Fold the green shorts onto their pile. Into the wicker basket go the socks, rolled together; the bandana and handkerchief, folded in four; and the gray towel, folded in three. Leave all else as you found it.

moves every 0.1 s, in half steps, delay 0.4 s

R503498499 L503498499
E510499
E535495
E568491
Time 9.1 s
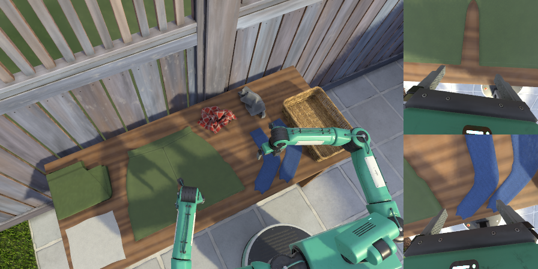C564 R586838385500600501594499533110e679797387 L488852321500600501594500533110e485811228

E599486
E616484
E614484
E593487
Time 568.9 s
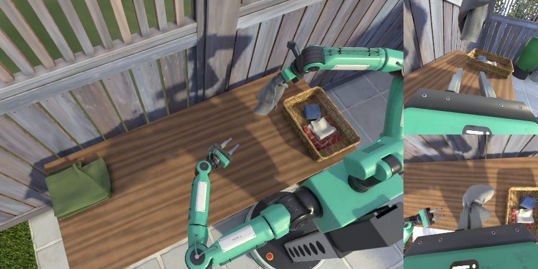C564 R580745432470593523579510561004e690705422 L540811389568515571572500431036e501792258

R505498498492528507500 L517496506503494499500e503522504
R503496499490530506500 L519496507501494498500e503522499
R503496499490532506500 L518496509503494499500
R503498499489532508500 L518496509504494497500
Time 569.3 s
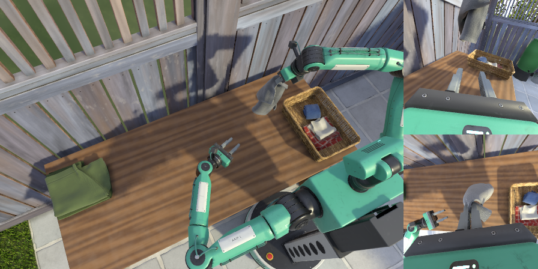C564 R580745432470593523585515551004e690705421 L541811390567514573574500433036e502795257

R504500497491532509500 L516498508504494497500e504526502
R505498498491532509500 L519496507503492499500e505528503
R505498498489532508500 L519496507503492499500e504526504
R505498498489532508500 L518496509504494497500e502522505
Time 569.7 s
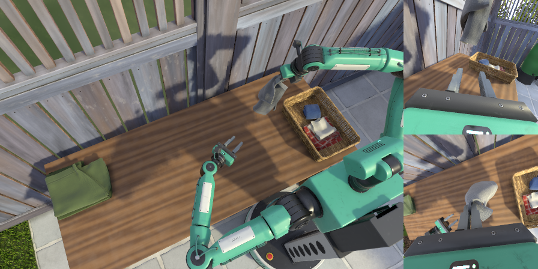C564 R580745432471593523592521532004e690703420 L544811392564512576576500436036e502798258

R503498499489532508500 L516496508504494497500e503520508
R503498499489532508500 L518496509503494499500e503522508
R503498499489532508500 L518498509501494498500e503522508
R503496499492532507500 L518496509501492498500e503520508
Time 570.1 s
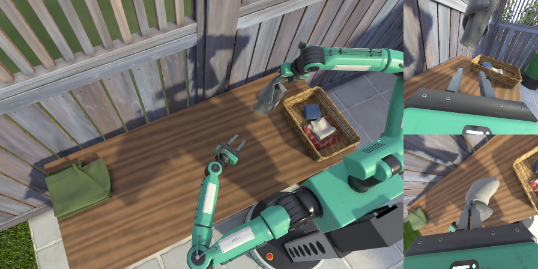C564 R580745432470593523595530505004e691701418 L548810395560509580580500440036e503804259

R505498498492532507500 L516498508503492499500e502518505
R505498498489532508500 L516496508504494497500e500516509
R503498499489532508500 L518496509504494497500e500516509
R503498499489532508500 L520496510503494499500e499514511
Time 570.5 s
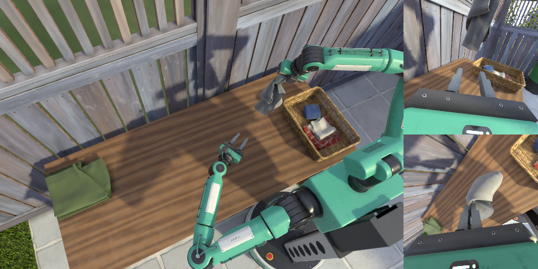C564 R580745432470593523592534480004e690699415 L551810397556507583583500444036e504808260

R504498497491532509500 L518498509503494499500e497508514
R504498497491532509500e496500498 L518496509503494499500
R504498500490532506500e495508511 L518496509503494499500
R504498502490530506500 L517498511503494499497
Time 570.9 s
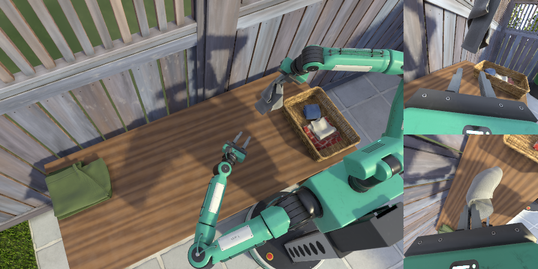C564 R580745432470593523582537457004e690698413 L554810399552504585585500448036e504811262

R504498500489530508500 L515498510503492499500
R504498497489532508500 L516496508503492499500
R504498496489532508500 L519496507504494497500
R504498497492532507500 L518496509504494497500
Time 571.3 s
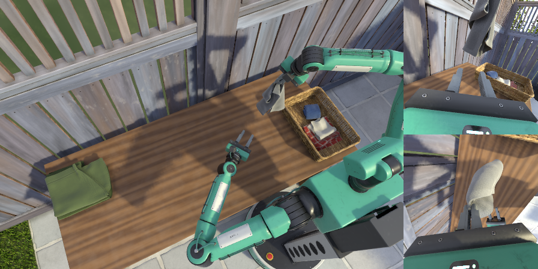C564 R580745432471593524568537437004e690698413 L557810402548502588588500452033e502810265

R504498500492532507500 L518498509503494499500
R503498499489532508500 L518496509503494499500
R503498499489532508500e494492486 L518496509503494499500
R504498500489532508500 L518496509503494499500
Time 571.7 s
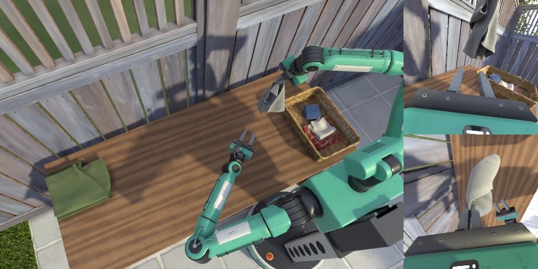C564 R580745432471593524549536421004e690697411 L560809404544499590590500456033e500809269

R505498498492530507500 L516498508504494500500
R504498497492528507500 L516498508503494499500
R503498499493520505500 L513498505503496499500
R503498499496514504500 L510496503
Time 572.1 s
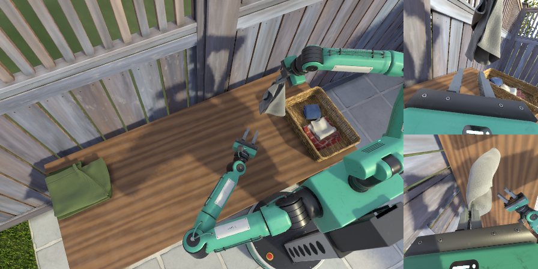C564 R580745432471593523528532409004e690695408 L563809406540497592592500460033e498806274

hold
hold
hold
hold
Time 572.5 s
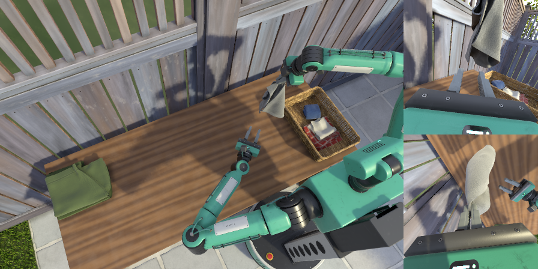C564 R580745432470593523512528405004e690694406 L566809407537494593593500463033e497807277

hold
L504498502
hold
hold
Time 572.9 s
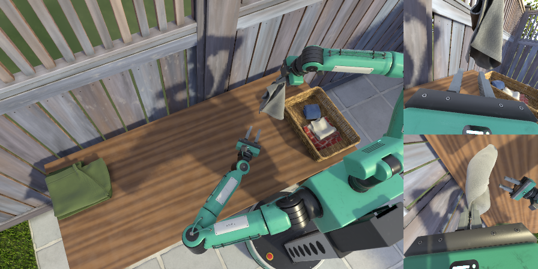C564 R580745432470593524511528405004e690694406 L566809407537494593593500463033e497807277

hold
hold
R505498498500502500500
hold
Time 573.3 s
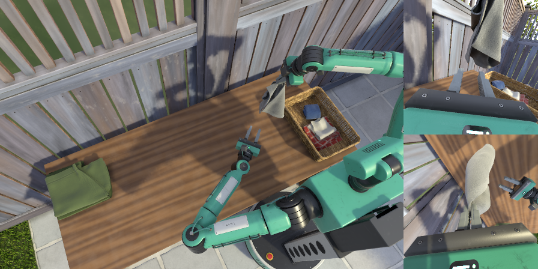C564 R580745432470593524511528405004e690694406 L566809408537494593593500463033e497807278

hold
R503498499
hold
hold
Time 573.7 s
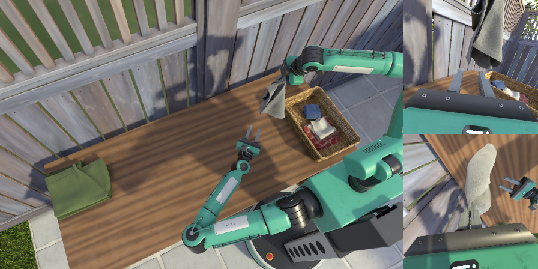C564 R580745432471593524510528405004e690694406 L566809408537494593593500463033e497807278

hold
L503498499
hold
hold
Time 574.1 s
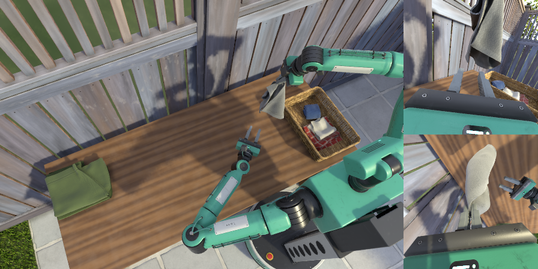C564 R580745432471593524510528405004e689694406 L566809408537494593593500463033e497807278

hold
hold
hold
hold
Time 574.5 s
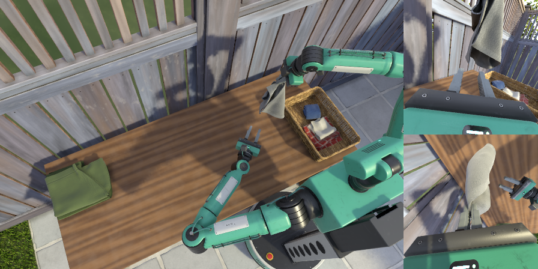C564 R580745432471593524510528405004e689694406 L566809408537494593593500463033e497807278

hold
hold
hold
hold
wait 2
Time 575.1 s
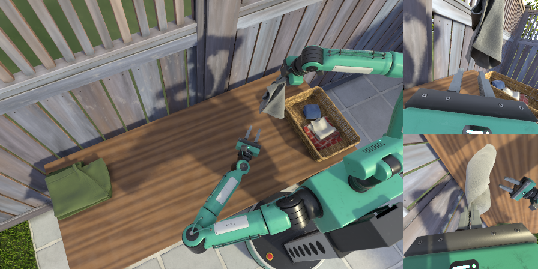C564 R580745432471593524510528405004e689694406 L566809408537494593593500463033e497807278

L506496510500498500497
L510496525497498501500
L515494546495498502500
L518492558494498504500
L520492562495498502500e484478588
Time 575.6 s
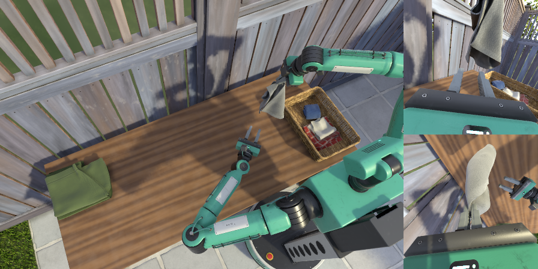C564 R580745432471593524510528405004e689694406 L566809408537494593593500463033e497807278

L521494560495498502500e487472588
L520496553497498501497e493478577
L519498546499500502497e498484566
L519498539e500482558
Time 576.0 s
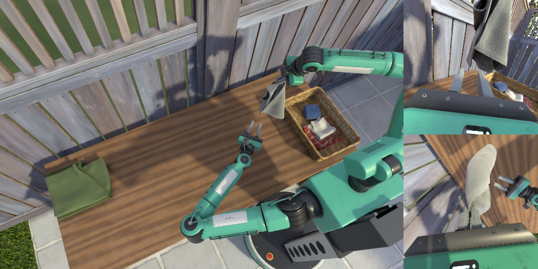C564 R580745432471593524510528405004e689694406 L568808416535497593594500465030e495806290

L516498535e501482552
L512498529e502486541
L511498519e502490528
hold
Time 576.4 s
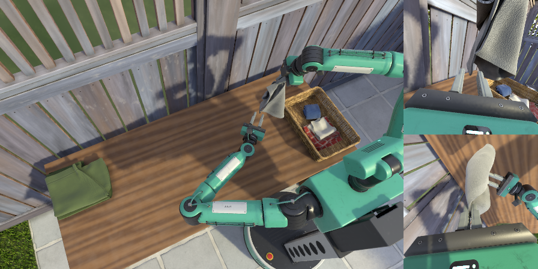C564 R580745432471593524510528405004e689694406 L572807429535500594594500465027e493801309

hold
hold
L503498499
hold
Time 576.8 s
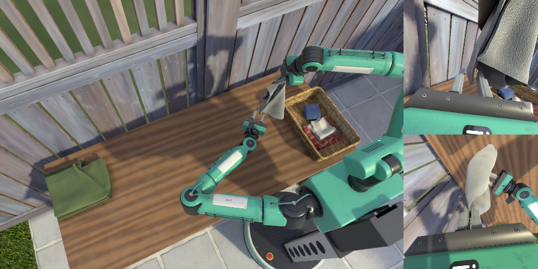C564 R580745432471593524511528405004e689694406 L574807435535500594594500465027e493798314

L504498500500500500492
L504498500
L504498502
L504498502500500500491
L504498502
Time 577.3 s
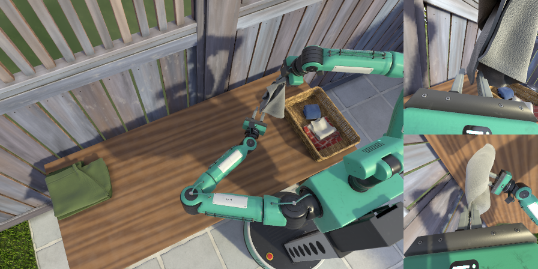C564 R580745432471593524510528405004e689694406 L574807435535500594594500465027e493798315

L504498502500500500496
hold
L504498500500500500497
hold
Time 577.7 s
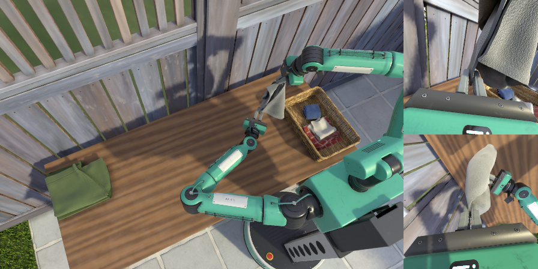C564 R580745432471593524510528405004e689694406 L574807435535500594594500465010e493798316

hold
hold
hold
hold
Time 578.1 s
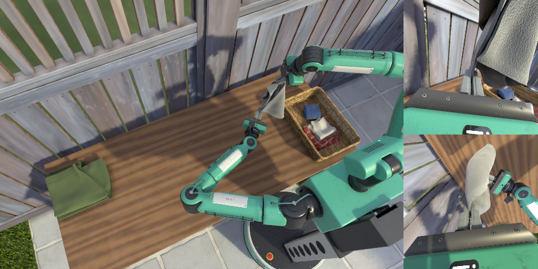C564 R580745432471593524510528405004e689694406 L574808436535500594594500465003e493798316

hold
R507498499500496500500 L508486497502504501500
R511498501501492498500 L512472495503510504500e497480501
R516498504504488497500 L519454494506518505500e495462502
R520498505506482496500 L524438492510524507500e493452501
R523496507507478495500 L526430488509530509500e495458497
R528498507507478495500 L527428487508532511500
R532500507507476495500e523506512 L526432484509532513500
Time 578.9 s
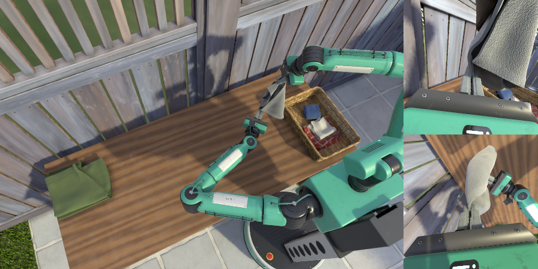C564 R581745432471593523514528405004e690694406 L575805435538499593593501462003e493796316

R535500511508474493500 L525436481508532515500
R539500511508474493500 L522440480505530516500
R541502512508474493500 L519444480503530520500e503506513
R545502514508474493500 L517450479503528521500
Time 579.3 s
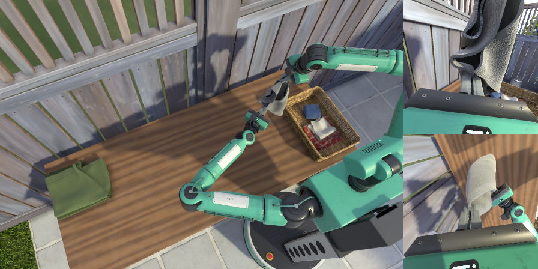C564 R586745434471593523530532410004e696695409 L581790433558496582581510443003e492788315

R545502514507474495500 L514458478500526522500
R547504513507474495500 L510460476499524524500
R550506512510474494509 L509464478498524526500
R550508512510472494500e543514513 L505470482497522528500
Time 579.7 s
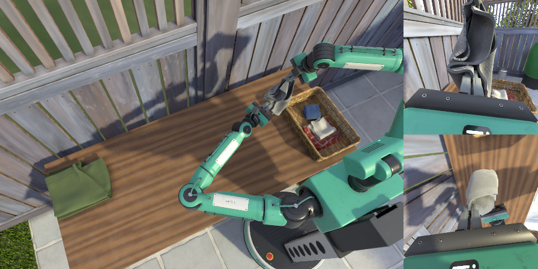C564 R593746437471593523548535420004e704697413 L584778429574503567565522427003e492788316

R550508512508472493510 L502474483496518530500
R548510511508474493504 L496476485495514531500
R546510510508474493500 L493480487493512532500
R543510508508474493509 L489482490493510532500e508448520
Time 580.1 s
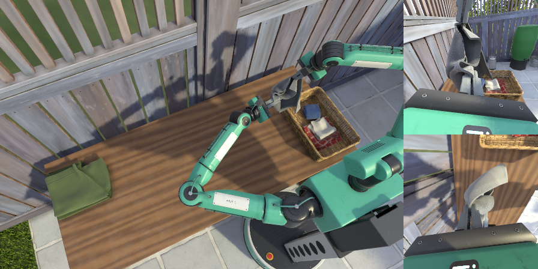C564 R603747440471593524564537433005e713700416 L586770425583518553546531417003e492781320

R539510506510474494519 L487484491492506534500
R535510502510474494500 L483484494492502534500
R533508501507474495504 L484484496492500534500
R531508500507474495500 L480484499492498534500
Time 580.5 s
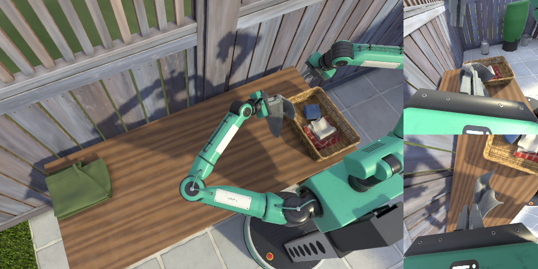C564 R612749443471593523578537449008e722704419 L584766422582538543530536412003e493771323

R529508501508474493500e521514506 L479484498492496534500
R528506498508474493500e519512503 L478482500492494534500
R529504497508474493500 L476480499493490532500e521442513
R530506497508476493500 L476478499493488532500
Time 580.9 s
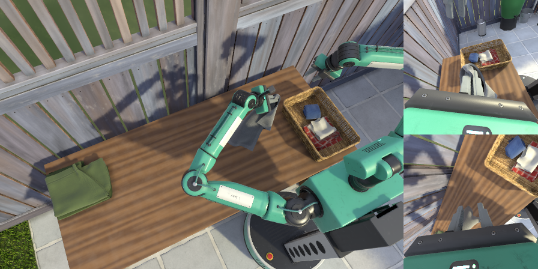C564 R619752444471593524587536468031e730709422 L580763421570560539520537409003e496761326

R530506497508476493500 L476476499493486532500
R530508497508474493500 L476474499494484530500
R530510499509474496500 L474472498495482529500
R528512498509474496500 L476468495495480529500
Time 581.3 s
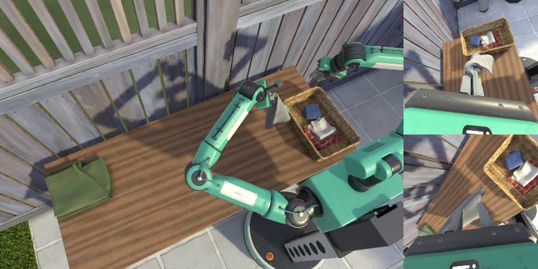C564 R624753444471593524593533485031e733711422 L576760422554575538516535408003e498752328

R527516496508474493500 L476466490493478528500
R522518496508474493500 L479466489494478526500e529448501
R518520496507476495500 L479466489497478523500
R513522496510476498500e521518504 L482470491496482521500
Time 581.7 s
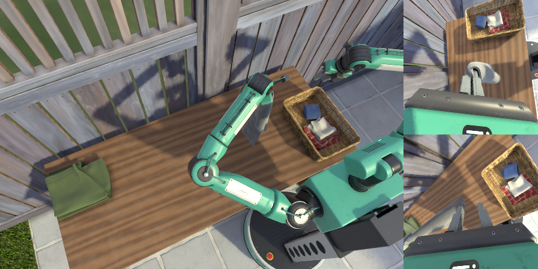C564 R631756444471593524596529507031e741716424 L569754422529587540520535409003e504739329

R510524494513476505500 L486476493497486514500
R504528493514476512500 L494486495498492508500
R499532493516478517500 L498494495500496504500
R496534494518478518500
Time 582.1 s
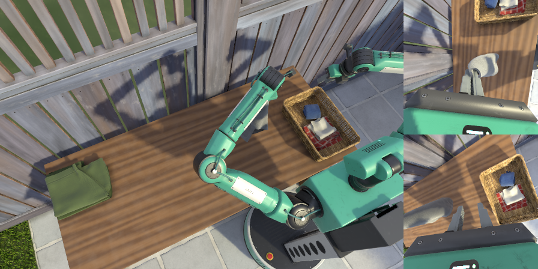C564 R635759444471593524594524524031e744720425 L565748420509592539527536411003e508731329

R496534494517478520500
R496534491517476520500 L499498497
R496532491517476520500
R496532491517478520500e536544500
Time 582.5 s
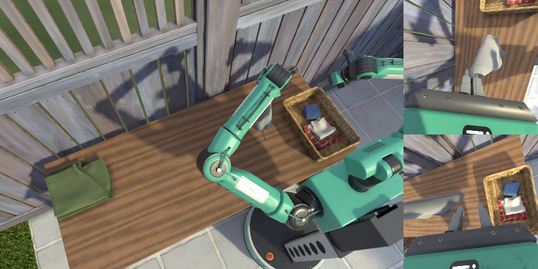C564 R636767443458586528586527544031e753728426 L563745419499593538531536412003e511727329

R496532489517478520500
R496530489517478520500
R496532489517476520500
R494530490517476520500
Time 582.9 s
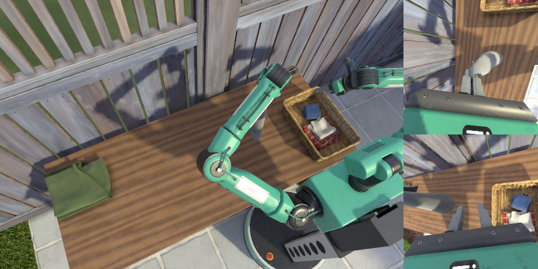C564 R635774442442576530572531562031e761739427 L563745419499593538531536412003e511727329

R490528488517478520500
R487528487517478520500
R482528482519478521500
R479526483519478521500
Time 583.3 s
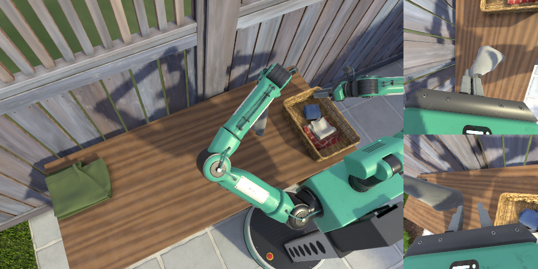C564 R634781441427563527556531577031e768750427 L563745419499593538531536412003e511727329

R478524482517476520500
R478524482517476520500
R478524482517478520500
R479526480517478520500
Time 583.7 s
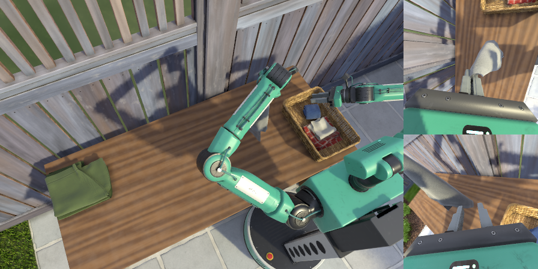C564 R631787439416550522540528587031e770757427 L563745419499593538531536412003e511727329

R479524480517478520500
R480526481517478520500
R480526481517478520500
R480524481517478520500
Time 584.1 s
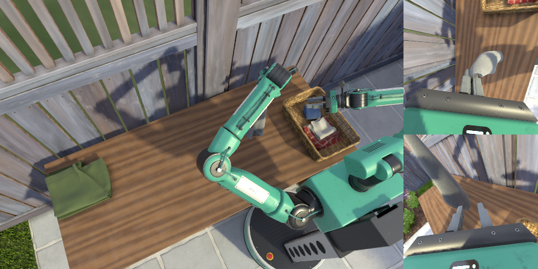C564 R626794435406533511518519596031e770766430 L563745420499593538531536412003e511727329

R482522482516480517500
R488518487512484513500
R494512490507490508500
R496504494504496504500
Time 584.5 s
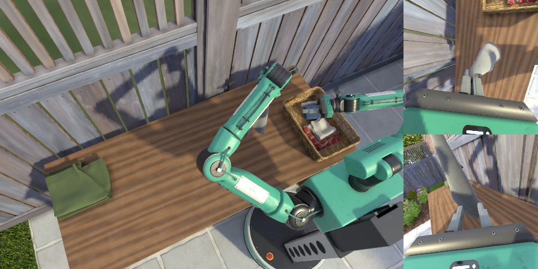C564 R621800431402519498500508600031e767778434 L563745419499593538531536412003e511727329

hold
hold
hold
hold
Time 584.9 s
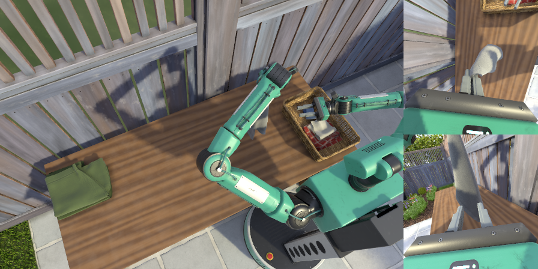C564 R619804429401511489489500599031e766783435 L563745420499593538531536412003e511727329

R499498497
R497498496 L498498495
hold
R497498496
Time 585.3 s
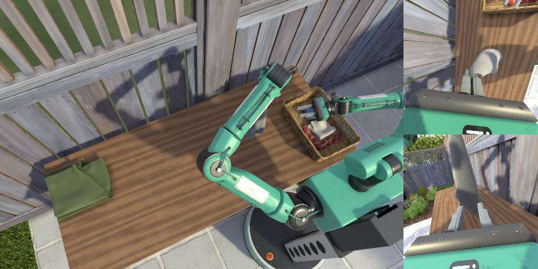C564 R619803429401511489489500599031e766783435 L563745419499593538531536412003e511727329

L499498497
hold
hold
hold
